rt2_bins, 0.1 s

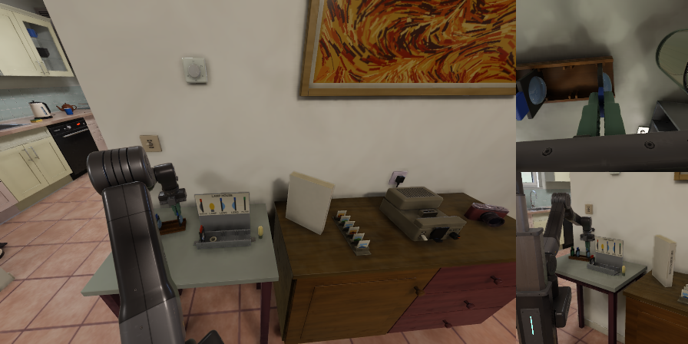R 650 -218 100, 0 0 -100, -45 -89 0, 5. Base. Camera -100 -63 679, 64 -60 -47, -68 -73 0

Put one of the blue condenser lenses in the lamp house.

0 127 128 144 128 129 126 255 128 128 128
